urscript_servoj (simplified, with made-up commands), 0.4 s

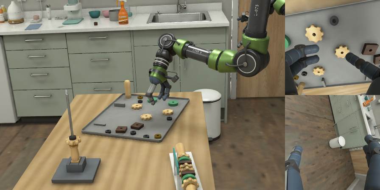R joints 6 -15 135 19 -97 30, 496 -231 240, 83 -12 -54, 38 -58 72, 126, tips 0 -75 146, 12 74 147, -12 74 147. L joints 13 -1 102 -42 -95 -93, 440 386 71, 7 5 -100, -26 97 3, 50, tips 0 34 131, 12 -33 132, -12 -33 132. Torso joints 753. Base. Camera -695 1393 675, 72 -59 -35, -65 -76 -6
right: servoj([0.0965, -0.2565, 2.3538, 0.3252, -1.6958, 0.5188])
right: rq_move(0)
right: set_thumb([0.000, -0.075, 0.146])
right: set_index([0.012, 0.074, 0.147])
right: set_middle([-0.012, 0.074, 0.147])
left: servoj([0.2325, -0.0255, 1.7727, -0.7322, -1.6632, -1.6147])
left: rq_move(154)
left: set_thumb([0.000, 0.034, 0.131])
left: set_index([0.012, -0.033, 0.132])
left: set_middle([-0.012, -0.033, 0.132])
set_torso([0.753])
set_base([0.000, 0.000, 0.0000])

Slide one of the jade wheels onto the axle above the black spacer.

right: servoj([0.0972, -0.2569, 2.3542, 0.3261, -1.6958, 0.5178])
left: servoj([-0.0066, 0.0616, 1.6204, -0.7006, -1.7601, -1.5139])
set_base([0.000, 0.000, -0.0005])
